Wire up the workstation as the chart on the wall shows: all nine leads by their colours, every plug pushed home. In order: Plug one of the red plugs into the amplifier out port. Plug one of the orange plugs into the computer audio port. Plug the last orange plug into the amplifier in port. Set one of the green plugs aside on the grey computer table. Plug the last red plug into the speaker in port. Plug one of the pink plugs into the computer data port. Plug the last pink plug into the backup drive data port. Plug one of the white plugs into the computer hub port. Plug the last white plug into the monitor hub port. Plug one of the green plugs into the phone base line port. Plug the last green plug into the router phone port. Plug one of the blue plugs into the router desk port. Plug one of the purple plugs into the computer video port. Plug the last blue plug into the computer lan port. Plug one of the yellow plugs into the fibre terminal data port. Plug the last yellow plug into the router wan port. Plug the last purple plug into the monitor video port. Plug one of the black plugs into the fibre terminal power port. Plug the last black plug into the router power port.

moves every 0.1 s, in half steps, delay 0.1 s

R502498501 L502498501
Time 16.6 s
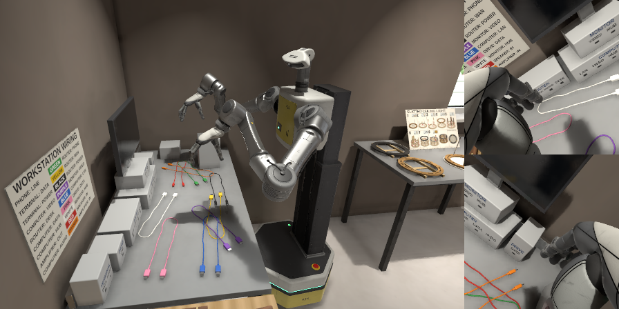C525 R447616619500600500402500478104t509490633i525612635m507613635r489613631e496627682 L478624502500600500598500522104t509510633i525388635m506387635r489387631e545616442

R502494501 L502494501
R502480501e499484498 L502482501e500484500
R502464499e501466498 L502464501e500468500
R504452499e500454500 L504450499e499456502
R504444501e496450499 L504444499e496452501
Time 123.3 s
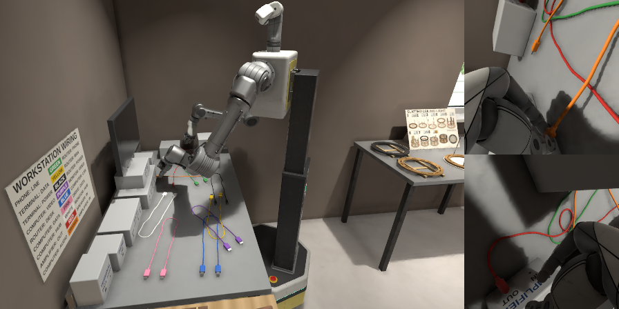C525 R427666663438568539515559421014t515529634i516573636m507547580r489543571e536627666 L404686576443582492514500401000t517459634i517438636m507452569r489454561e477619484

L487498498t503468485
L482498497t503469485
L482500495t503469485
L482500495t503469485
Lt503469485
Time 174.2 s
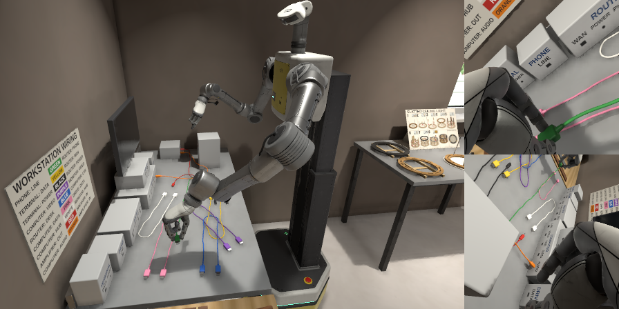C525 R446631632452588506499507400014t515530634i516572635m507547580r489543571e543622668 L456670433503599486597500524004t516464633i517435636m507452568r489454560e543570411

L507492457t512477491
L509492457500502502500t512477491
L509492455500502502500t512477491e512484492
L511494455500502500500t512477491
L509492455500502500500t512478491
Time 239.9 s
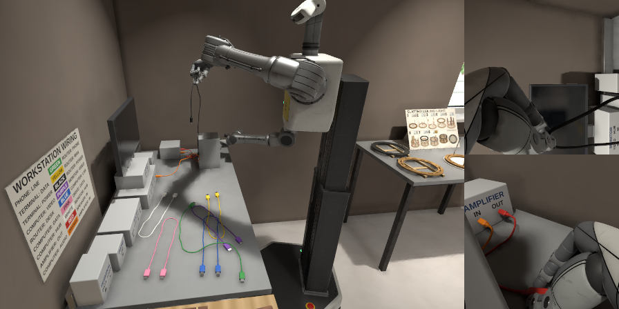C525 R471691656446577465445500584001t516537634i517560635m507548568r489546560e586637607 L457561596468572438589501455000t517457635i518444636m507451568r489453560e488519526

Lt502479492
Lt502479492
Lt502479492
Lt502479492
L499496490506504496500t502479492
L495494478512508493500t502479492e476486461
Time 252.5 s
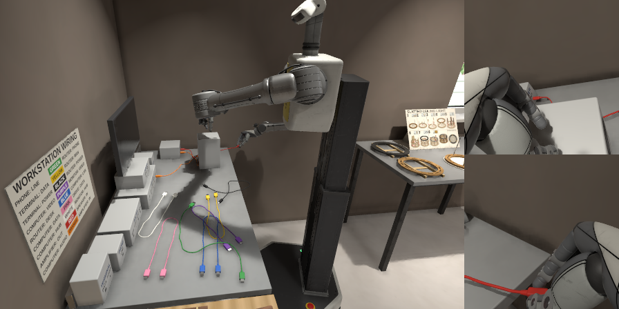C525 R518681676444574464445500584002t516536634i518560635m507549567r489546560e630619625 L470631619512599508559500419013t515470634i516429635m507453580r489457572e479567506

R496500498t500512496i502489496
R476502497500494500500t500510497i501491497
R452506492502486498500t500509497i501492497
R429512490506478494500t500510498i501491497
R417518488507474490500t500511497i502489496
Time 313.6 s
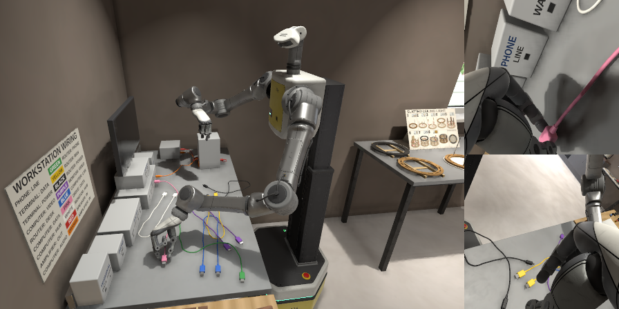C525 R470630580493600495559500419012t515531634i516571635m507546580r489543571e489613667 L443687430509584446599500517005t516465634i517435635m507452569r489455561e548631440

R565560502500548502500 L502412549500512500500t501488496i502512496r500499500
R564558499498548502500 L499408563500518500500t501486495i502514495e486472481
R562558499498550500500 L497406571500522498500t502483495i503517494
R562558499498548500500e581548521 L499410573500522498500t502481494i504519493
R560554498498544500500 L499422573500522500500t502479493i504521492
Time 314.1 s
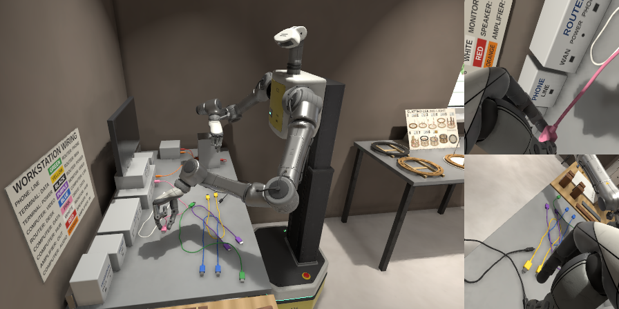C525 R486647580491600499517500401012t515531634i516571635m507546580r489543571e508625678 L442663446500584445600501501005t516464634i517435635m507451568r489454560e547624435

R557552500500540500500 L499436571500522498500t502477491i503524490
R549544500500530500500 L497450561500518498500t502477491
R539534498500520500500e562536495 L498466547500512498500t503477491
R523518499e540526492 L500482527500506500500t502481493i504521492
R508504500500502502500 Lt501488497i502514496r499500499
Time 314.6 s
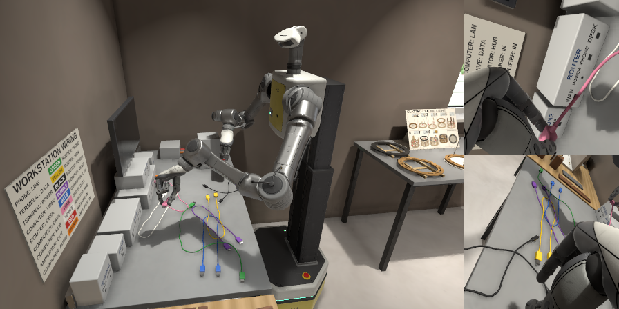C525 R499659579492600501488500401012t515531634i516571635m507546580r489543571e528636680 L441649461492584446599500485005t516464633i517435635m507451568r489454560e541621435

Lt501491498i502511497
R502498500500500500500 Lt501491497
Lt501490497
Lt501490497
R502500500e523526478
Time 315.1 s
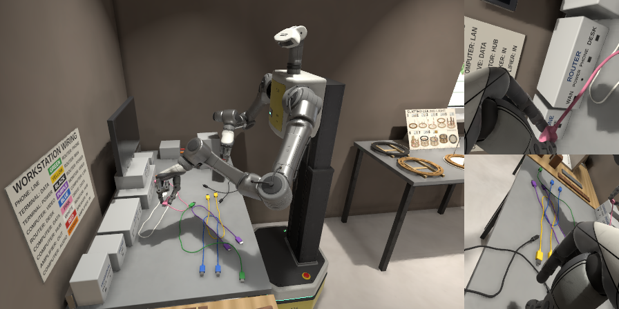C525 R499659579491600501487500401012t515531634i516571635m507546580r489543571e530637680 L441649462491584446599500485006t516465634i517435636m507451568r488454560e541621435

Re549552453
Re558558441 L502498500
Re555554434
Re552552427
Re548546426
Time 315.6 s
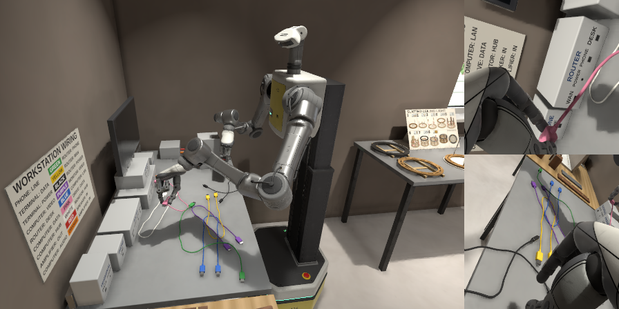C525 R499660579492600500488499401012t515531634i516571635m507546580r489543571e545652664 L441649461491584446599501485006t516465634i517435636m507451568r488454560e541621435

Re529526449
hold
hold
hold
hold
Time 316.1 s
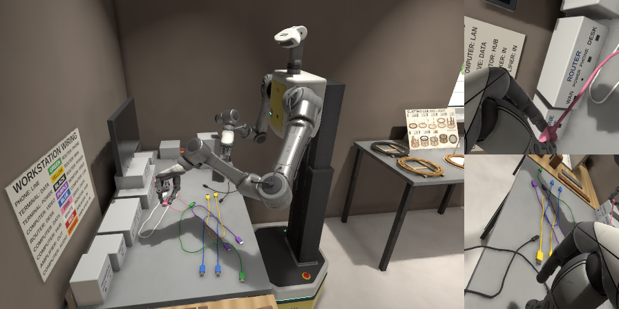C525 R499660579491600501488500401012t515531634i516571635m507546580r489543571e549655658 L441649461491584446599501485006t516465634i517435636m507451568r488454560e541621435

R502498502
R501498504
hold
R502500502
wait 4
R503500503
R503500505
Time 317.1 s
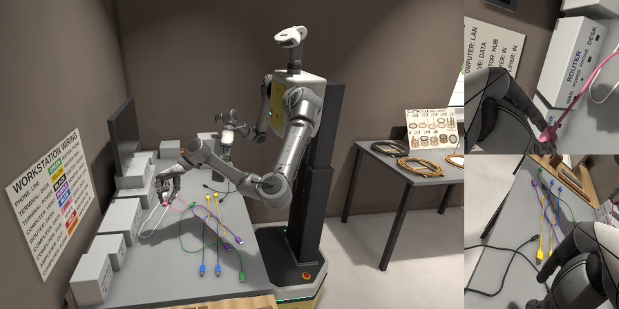C525 R499660580491600501488500401012t515531634i516571635m507546580r489543571e549655659 L441649461491584446599501485006t516465634i517435636m507451568r488454560e541621435

R501498504
hold
hold
hold
hold
B500495500
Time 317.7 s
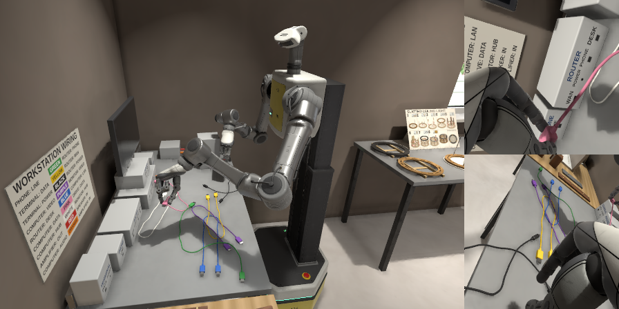C525 R499660580491600501488500401012t515531634i516571635m507546580r489543571e549655659 L441649461491584446599501485006t516465634i517435636m507451568r488454560e541621435

B500483500
B500468500
B499458499
B499458499
B500466499
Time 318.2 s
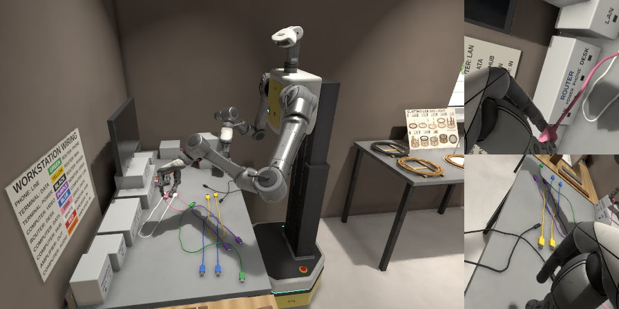C525 R497660595491600501487500401012t515531634i516571635m507546580r489543571e548654671 L439649477491584446599500485006t516465634i517435636m507451568r488454560e539621447

B500481500
hold
hold
hold
L501496506500502500500
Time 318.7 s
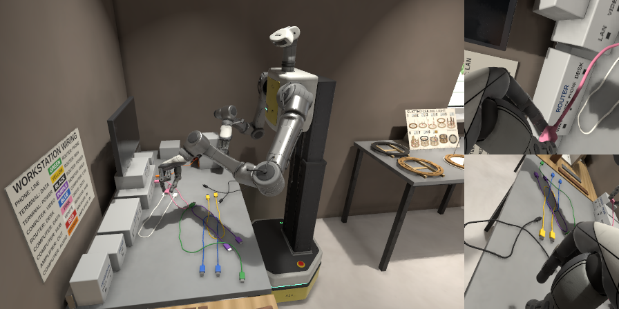C525 R496659601491600501488500401012t515531634i516571635m507546580r489543571e547655680 L438650482491584446599501485006t516465634i517435636m507451568r488454560e538621456

hold
hold
hold
hold
L503486523500508500500
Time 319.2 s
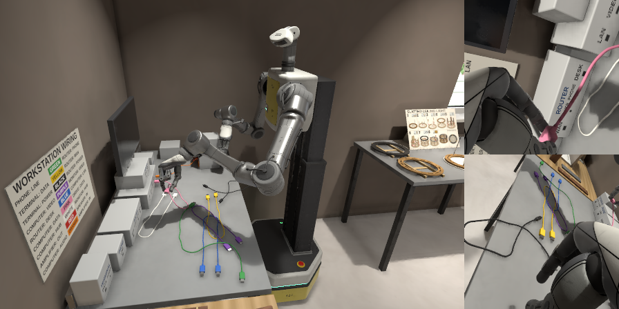C525 R496660602491600501487500401012t515531634i516571635m507546580r489543571e547655680 L438649483491584446599500484006t516465634i517435636m507451568r488454560e538620456

L501474553500516500500
L498470585500522500500
L498476608500528498500t503489497i501510497
L498482618500532498500
L498488618502534500500t503487496i502513496
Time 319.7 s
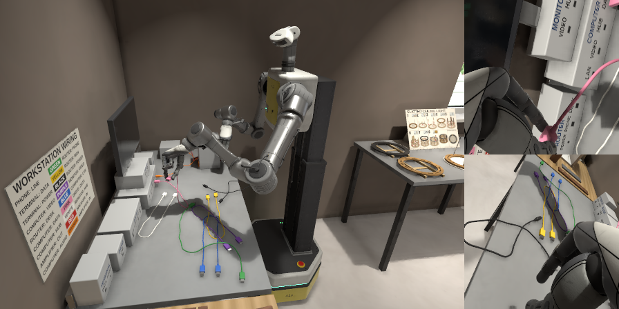C525 R496660602491600501487500401012t515531634i516571635m507546580r489543571e547655680 L437644503481584449594500466006t516465634i517435636m507451568r488454560e532621460

L496490618502534500500t504484495i503515494e455504538
L496492618500534500500t504482494i503518493e451500539
L496492618500534500500t504480493i503520492
L496492618502534500500t504477491i503522491
L498492618502534500500t504476491i504523491
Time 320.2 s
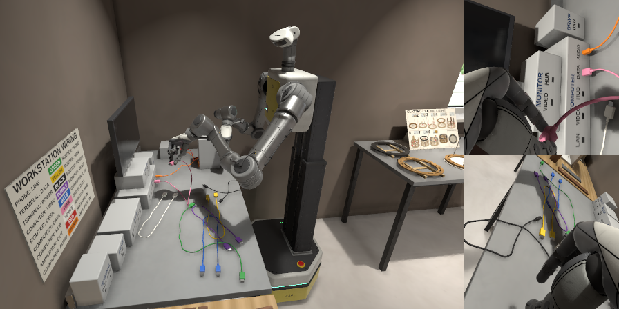C525 R496660602491600501487500401012t515531634i516571635m507546580r489543571e547655680 L434642539465584458576500435005t516464634i517435635m507451568r488454560e517623474

L498492616502534500500
L494494617502534500500
L490494614502532500500
L484496613502532498500
L473498611502532500500
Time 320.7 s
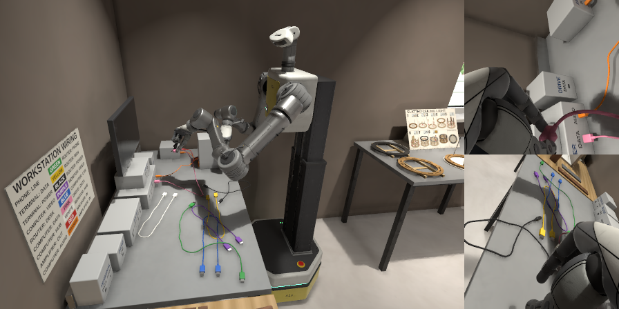C525 R496660602491600501487500401012t515531634i516571635m507546580r489543571e547655680 L432640568454584469556500417005t516464634i517435635m507451568r488454560e507622486

L451506598502530500500
L433516584502528500500
L422536567502528500500
L419554553504526501500
L431576538504524501500
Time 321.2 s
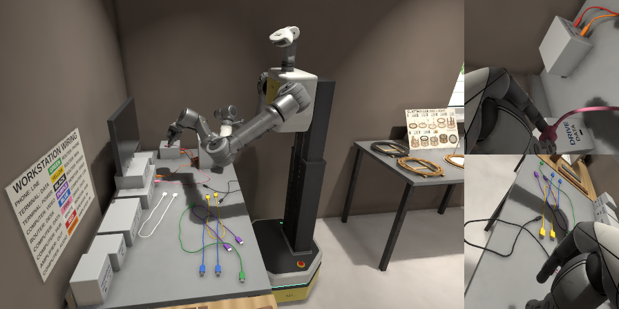C525 R496660602491600501487500401012t515531634i516571635m507546580r489543571e547655680 L413649594448584483529499404005t516464633i517435635m507451568r488454560e492615506

L445590529504522503500
L457592522504520503500
L467586513502514502500
L477568503502508500500
L486554497
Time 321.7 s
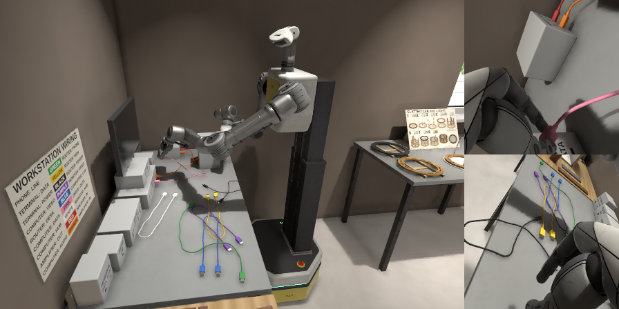C525 R496660602491600501487500401012t515531634i516571635m507546580r489543571e547655680 L401672601446584492514499401005t516464633i517435635m507451568r488454560e491615519

L491548494
L493550494
L495544497
L496534497
L498520498500500502500
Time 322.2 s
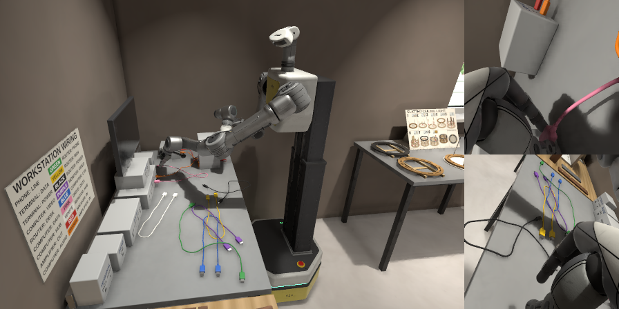C525 R496660602491600501487500401012t515531634i516571635m507546580r489543571e547655680 L398683600446584493514500401005t516464633i517435635m507451568r488454560e492617524

L498508498t504480493i504520492
Lt503488497i502513496
L500498498t503491498i501510497
Lt503490498
Lt503490497
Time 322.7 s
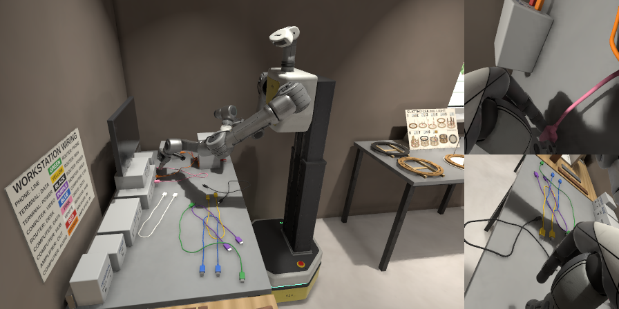C525 R496660602491600501487500401012t515531634i516571635m507546580r489543571e547655680 L397686600446584492514500401006t516465634i517435635m507451568r488454560e492618526

Lt503489497
Lt503490497
L505496497t503490497
hold
hold
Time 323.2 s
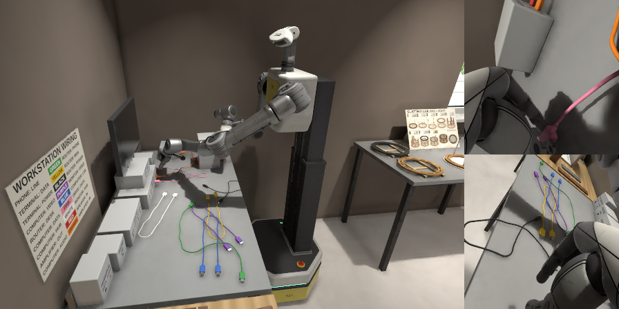C525 R496660602491600501487500401012t515531634i516571635m507546580r489543571e547655680 L398686600446584493514500401006t516465634i517434635m507451568r488454560e492618526

Lt503490497
Lt503490497
Lt503490497
L502498498t503490497
L498498498t503490497
L494498499500498500500t503490497
L492498498t503490497
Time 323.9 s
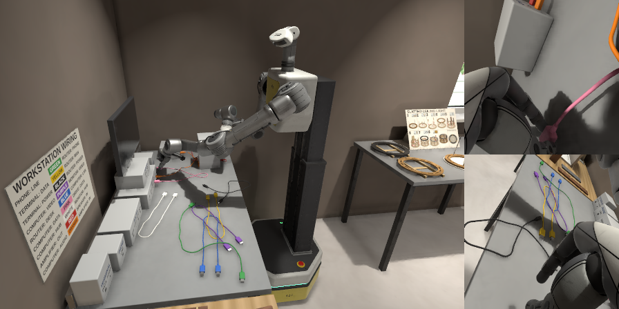C525 R496660602491600501487500401012t515531634i516571635m507546580r489543571e547655680 L397686600446584492514500401006t516465634i517434635m507451568r488454560e492617527

L495496497t503490497
L496496497t503490497
L497498495t503490497
Lt503487496i502513496
Lt504485495i503515495
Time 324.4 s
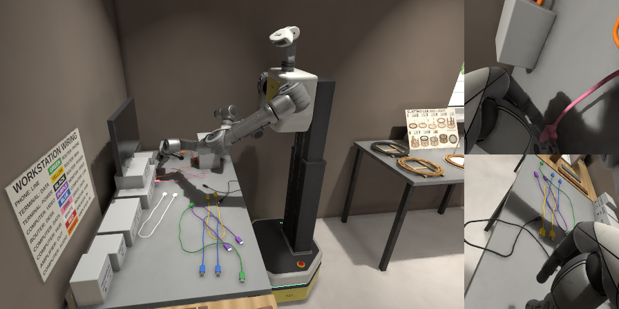C525 R496660602491600501487500401012t515531634i516571635m507546580r489543571e547655680 L395686600446584492514500401005t516464634i517434635m507451568r488454560e491616529

Lt504482494i503518493
Lt504480493i503520492
Lt505470487i505530486r501500501
Lt506465483i507535482
L497498495t506464483
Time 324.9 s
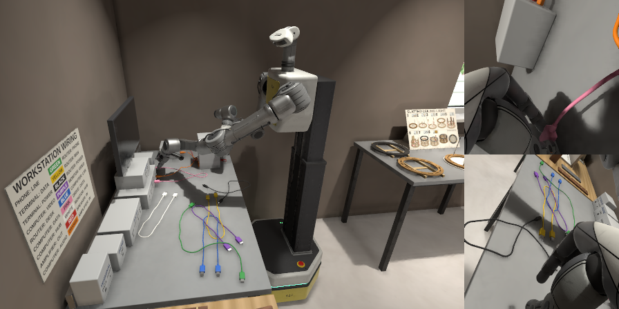C525 R496660602491600501487500401012t515531634i516571635m507546580r489543571e547655680 L395686600446584492514500401004t516463633i517435635m507451568r489454560e491616529

L495498495t506465483i507536481
L493498494t506465483
L489498494
L486498491
L486498491t506466484
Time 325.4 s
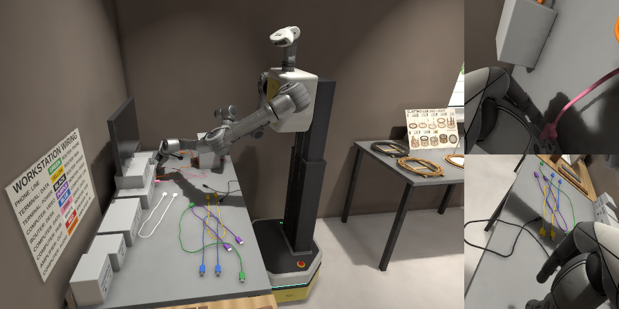C525 R497659602491600501487500401012t515531634i516571635m507546580r489543571e547655680 L394686600446584492514500401003t516463633i517435635m507451568r489454560e490615530

L486500491500500502500t504466484
Lt504466484
L491502492t504466484
L499500494t504466484
L503500495t504466484
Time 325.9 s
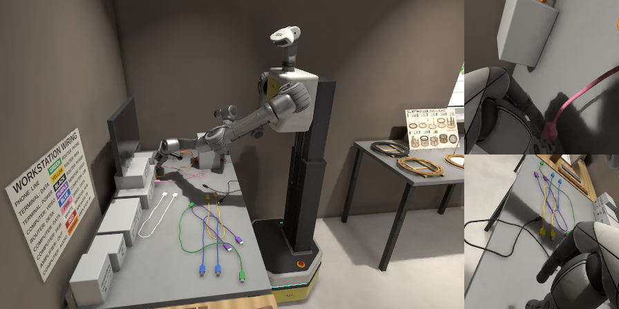C525 R497660602491600501487500401012t515531634i516571635m507546580r489543571e547655680 L394685600446584493514500401004t516463633i517435635m507451568r489454560e490614531

L505500497t504466484
L507500497t504466484
Lt504465484
Lt504468485i507534483
Lt504467484i507535482
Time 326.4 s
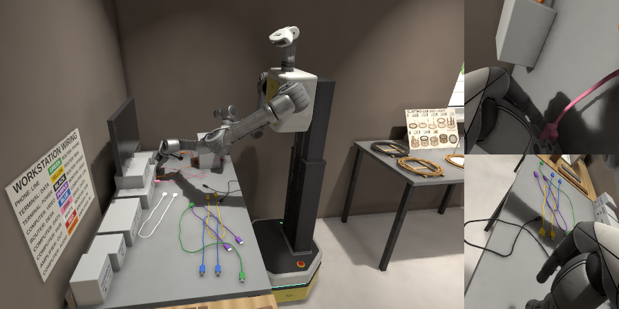C525 R496660602491600501487500401012t515531634i516571635m507546580r489543571e547655680 L394686600446584492514500401004t516463633i517435635m507451568r489454560e490616529

Lt503474489i506529487m500500499r499499499
L503498496500500502500t502481494i504521492m500499498
L503498496499500504500t501483494i503520493m500500499
L501498494499500504500t502479492i504523491
L497498493499500504500t503474490i505527489m500500501
L493500494499498504500t503471488i506530486
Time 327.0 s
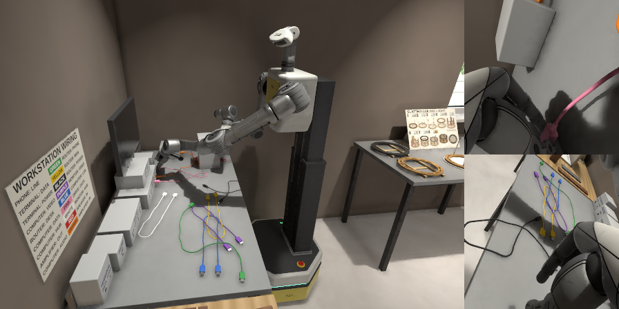C525 R496660602491600501487500401012t515531634i516571635m507546580r489543571e547655680 L394686600444582492514500401004t516464633i517435635m507451566r488453560e491617529

L488500491t504468486i507534484
L486500491t504465483i507536481r500501501
L484500490500500502500t504465484
L484502490t504465484
Lt504465484
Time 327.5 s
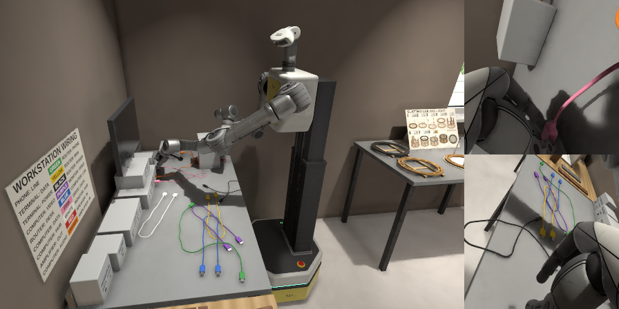C525 R497659602491600501487500401012t515531634i516571635m507546580r489543571e547655680 L393685600443582492514500401004t516463633i518435635m507451567r488453560e491616531

L495502495t504465484
L505498495t504465483i506536481
L509498498t504465483
L513500499t504465483
L513498499t504465483
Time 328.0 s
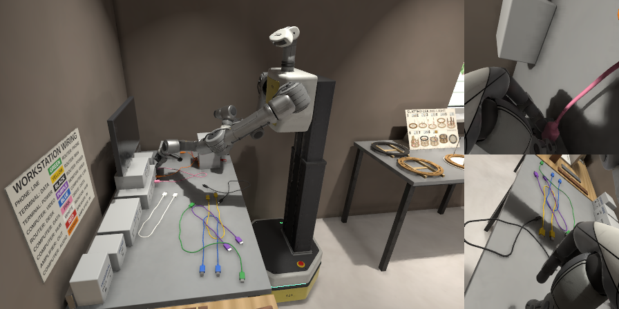C525 R496660602491600501487500401012t515531634i516571635m507546580r489543571e547655680 L392686599442581492514500401004t516463633i518435635m507451567r488454560e491617530

Lt504465483
Lt504465483
Lt504465483
Lt504465483
Lt502481493i503520492
Lt500501500i500501500
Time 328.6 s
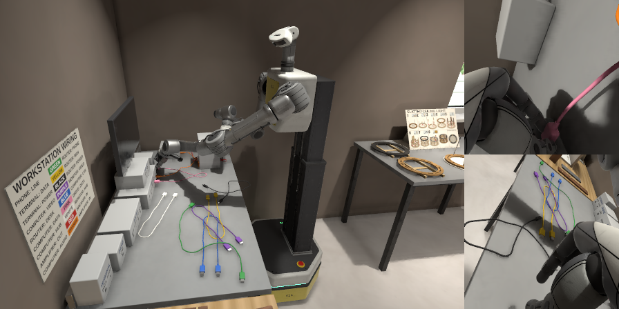C525 R496660602491600501487500401012t515531634i516571635m507546580r489543571e547655680 L393686599442581492514500401004t516463633i517435635m507451567r488454560e492617529

Li500499500
hold
Lt500500499i500500499
Lt500501500
Lt499505500i500497500m500500501
Lt499509501i500492500m500500502r500502505
